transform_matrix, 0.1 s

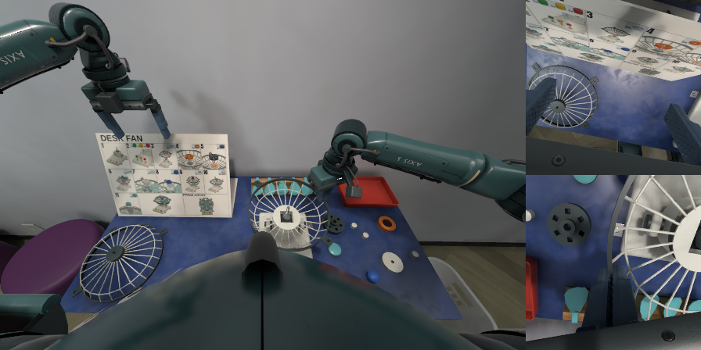R 406 -176 962, -1 2 -100, -37 93 2, 2. L 490 309 1126, -1 1 -100, -1 -100 -1, 110. Base. Head 0 48. Camera 108 0 1390, 67 0 -74, 0 -100 0
right matrix: -0.931 -0.366 -0.009 0.406 -0.366 0.930 0.018 -0.176 0.002 0.020 -1.000 0.962; gripper: 0.002
left matrix: 1.000 -0.007 -0.012 0.490 -0.007 -1.000 0.006 0.309 -0.012 -0.006 -1.000 1.126; gripper: 0.110
base: 0.000 0.000 0.000
head: -0.002 0.839

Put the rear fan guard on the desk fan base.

right matrix: -0.930 -0.366 -0.011 0.406 -0.366 0.930 0.021 -0.175 0.002 0.024 -1.000 0.957; gripper: 0.000
